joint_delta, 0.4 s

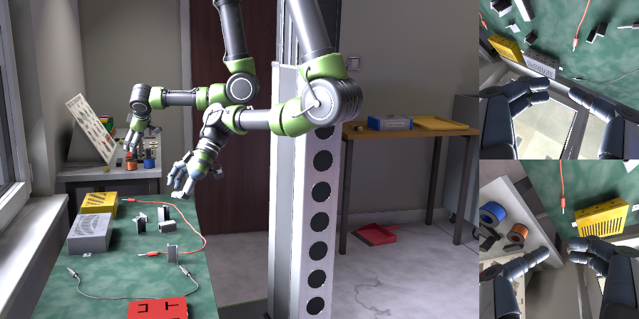R joints 26 -18 107 -46 -73 -77, 350 -446 200, 28 -20 -94, 42 90 -7, 26, tips 0 -22 129, 12 21 131, -12 21 131. L joints -62 -31 114 -36 -85 -12, 294 50 200, 55 -38 -74, 13 92 -37, 26, tips 0 22 129, 12 -21 131, -12 -21 131. Torso joints 704. Base. Camera 498 1211 610, -31 -91 -26, -95 32 0

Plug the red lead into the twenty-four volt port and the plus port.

R500500497499502502501t500500500i500501500m500501500 L500500497500502501499t500500500i500500500m500500500 T458 B500500500
